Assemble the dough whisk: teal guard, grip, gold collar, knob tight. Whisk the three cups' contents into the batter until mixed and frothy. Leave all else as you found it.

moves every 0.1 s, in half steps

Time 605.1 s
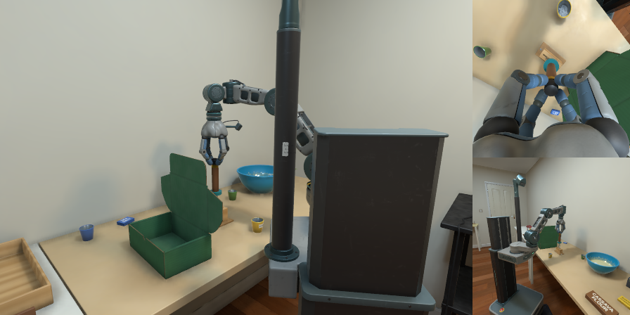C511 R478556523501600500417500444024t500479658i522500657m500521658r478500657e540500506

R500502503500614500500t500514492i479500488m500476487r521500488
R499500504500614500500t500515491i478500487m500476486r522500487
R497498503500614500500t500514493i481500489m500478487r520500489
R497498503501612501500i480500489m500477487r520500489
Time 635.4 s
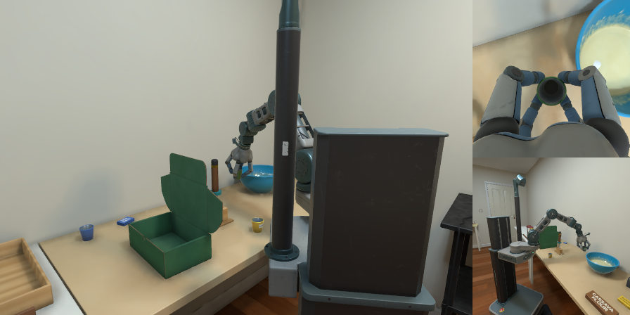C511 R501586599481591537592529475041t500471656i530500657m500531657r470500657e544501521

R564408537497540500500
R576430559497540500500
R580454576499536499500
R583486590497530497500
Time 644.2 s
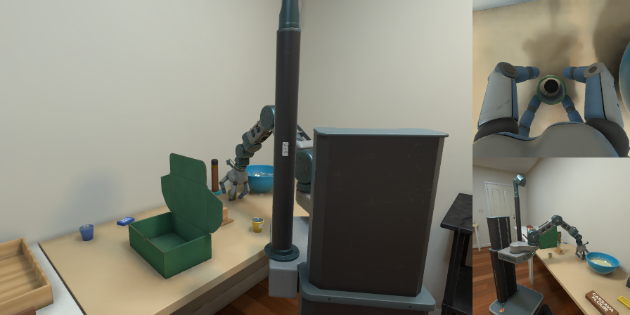C511 R493616598476592532596528491065t500457657i542500657m500542657r458500657e538516532

Rt500500501m500501501
hold
hold
hold
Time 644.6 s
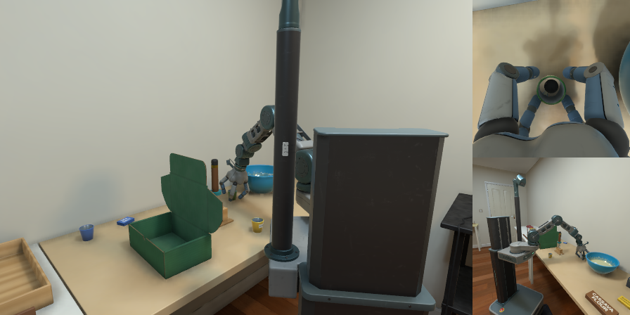C511 R493616598476592532596528491066t500457658i542500657m500543658r458500657e538516532

hold
hold
hold
hold
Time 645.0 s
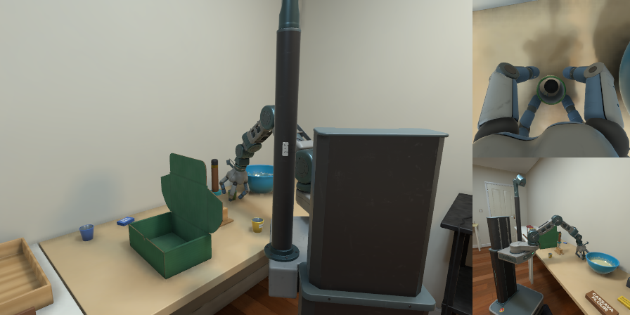C511 R493616598476592532596528491066t500457658i542500657m500543658r458500657e538516532

R496502504
hold
hold
hold
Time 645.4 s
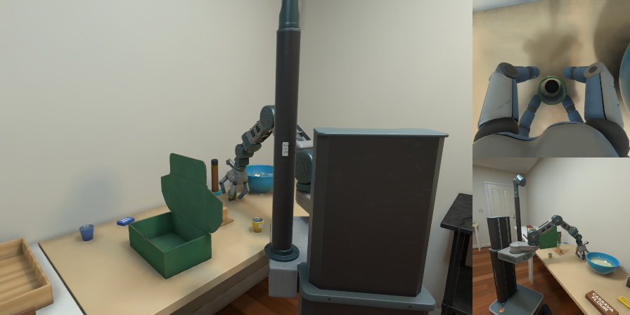C511 R493616598476592532596528491066t500457658i542500657m500543658r458500657e538516532

R499478504
R499450504t500499500i502500501m500501500r498500501
R500430503
R503428497500498500500i502500500r499500500
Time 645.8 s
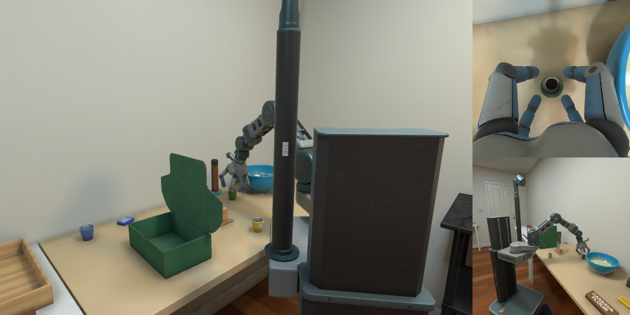C511 R493605598476592532596528491068t500457658i544500658m500544658r456500658e540511529

R506438476500492500500
R512454446501486501500e542428433
R523472413506480505500e557422417
R532484391509476508500
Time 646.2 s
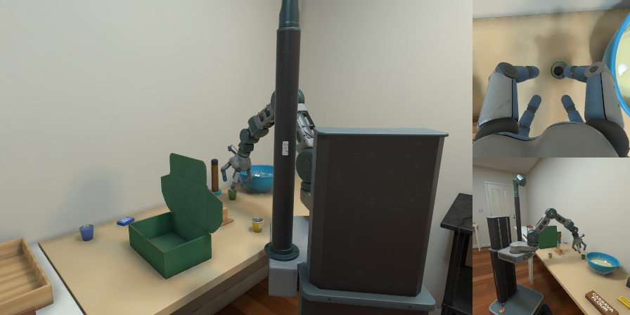C511 R496596584470590532595530502068t500456658i544500657m500544658r457500657e547500520

R534492377509472511500
R537496374508468512500
R542496376506462511500
R542492376503458508500
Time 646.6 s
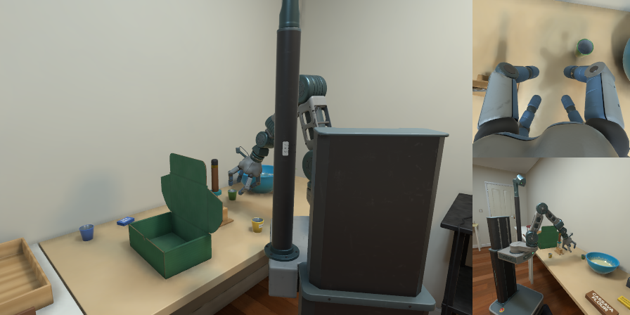C511 R504593557456585529589537527068t500456658i544500657m500544658r457500657e562490504

R541490378499454501500e591474412
R544486380496450496500e598482419
R547484383495446490500e601488422
R547484383495444487500e596492425
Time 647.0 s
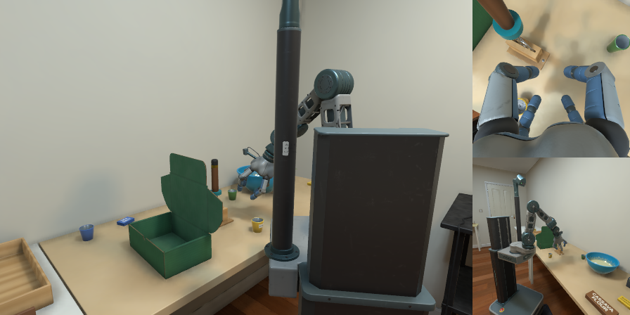C511 R513590531452587512575534556068t500456658i544500657m500544658r457500657e579487491

R546492385495448487500e585494431
R546506393495454487500e570494442
R536532416497462489500e538498464
R524556444498472493500e509504487
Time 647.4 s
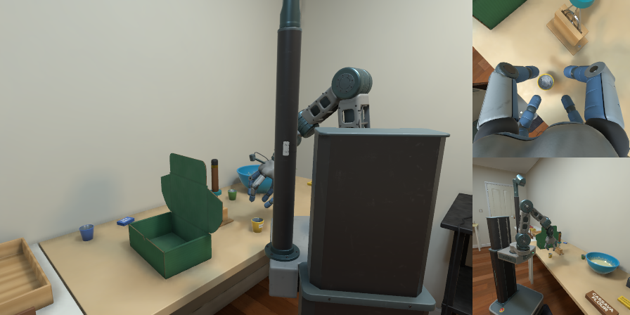C511 R522592510457590497558529576068t500456658i544500657m500544658r457500657e591486484

R510562474497482497500e494510503
R504552493
R501530501
R499514504
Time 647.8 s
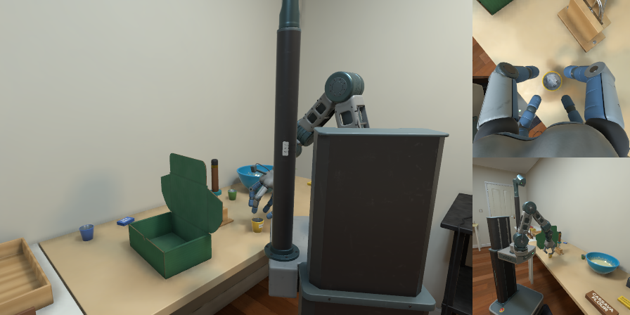C511 R523601508458591494554530579068t500456658i544500657m500544658r457500657e587489488

hold
hold
hold
R492514503
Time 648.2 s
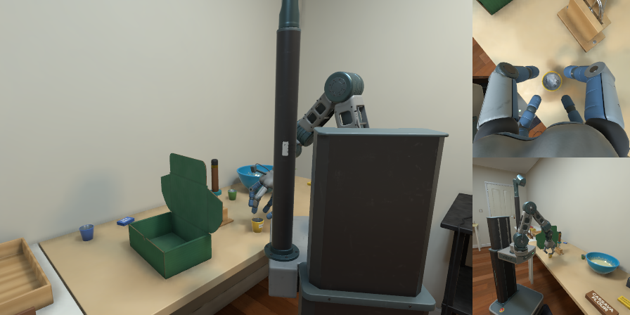C511 R523601508458590494554530579068t500456658i544500657m500544658r457500657e587489488

R486526503e490504493
R485540505e482508499
R489548503
R493552505
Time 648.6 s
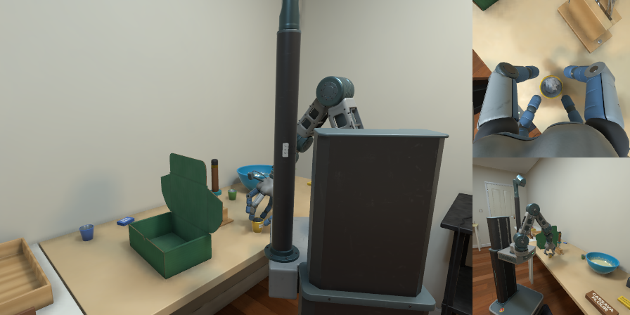C511 R520609508458591494553530579068t500456658i544500657m500544658r457500657e581492493

R499552504
R502542504
R501528501
R500516503
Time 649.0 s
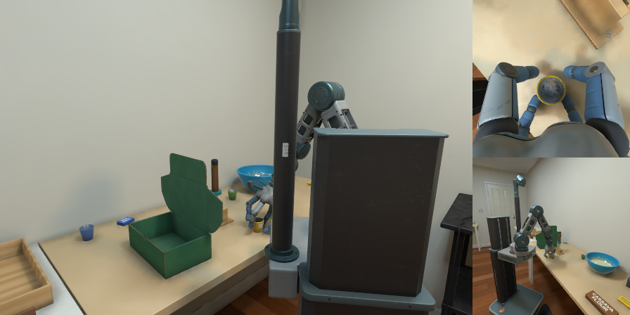C511 R520616508458591494554530579068t500456658i544500657m500543657r457500657e576496498

hold
Rt500507500i495500500m500494500r506500500
Rt500513500i488500500m500488500r511500500
Rt500513500m500488500r511500500
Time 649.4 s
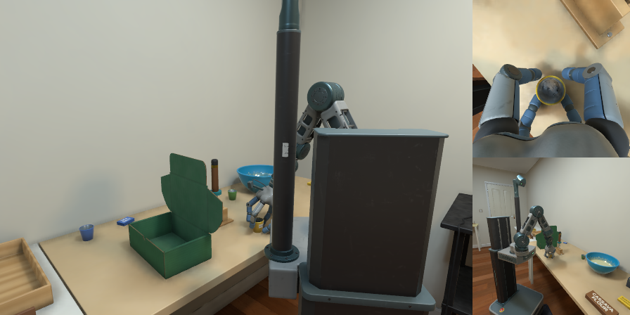C511 R520617508458591494554530579051t500466658i537500657m500536657r464500657e576496498

Rt500512500i488500500m500488500r512500500
Rt500506499i490500500m500495500r506500500
Rt500500499i495500500m500500499r499500500
Rt500504498i499500499m500495498r504500498
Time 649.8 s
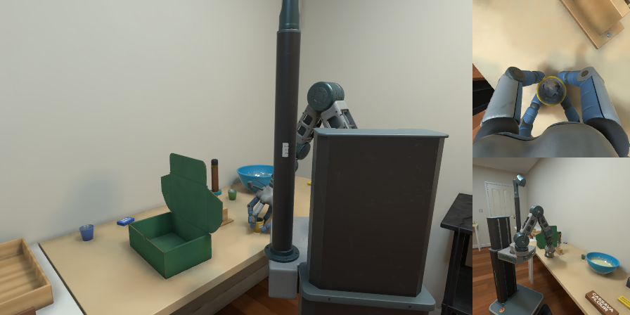C511 R520616508458591494554530579043t500470658i530500658m500532658r467500658e576496498

Rt500508498i495500498m500490497r509500497
Rt500511497i490500496m500486496r514500496
Ri488500495m500485494r514500495
R500500503t500510496r514500495
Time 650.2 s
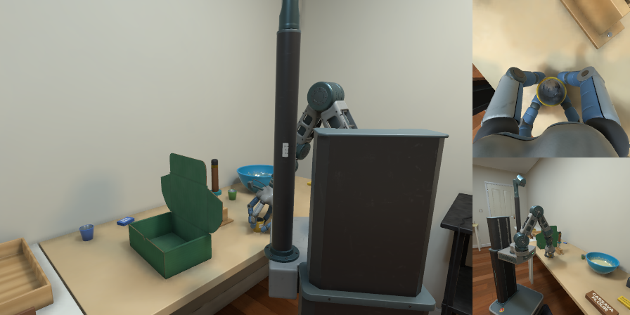C511 R520616508458591494554530579040t500472658i528500657m500531658r469500658e576496498

R500488503i490500496
R500472503m500486495
R500454503
R500446503
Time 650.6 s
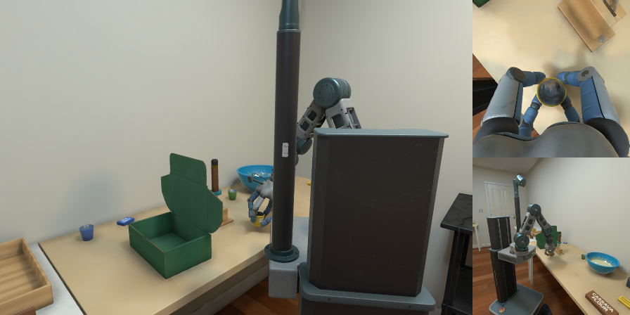C511 R520609508458590494554530579040t500472657i528500657m500531658r469500658e579493494

R499454504
R499470504
R499486504
R500496503
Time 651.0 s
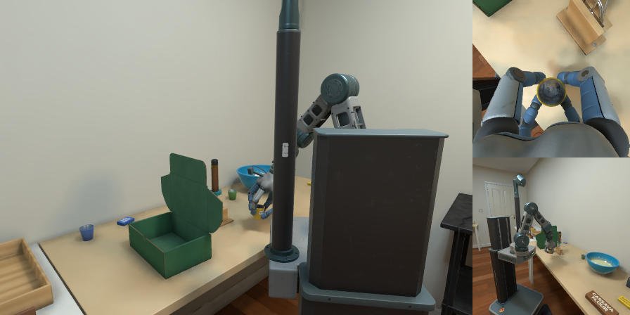C511 R520603508458591494554530579040t500472657i528500657m500531658r469500658e584490490

hold
Rt500509497m499486495r514501495
Rm499485495r514501495
R502498515500504500500m499485495r514501495
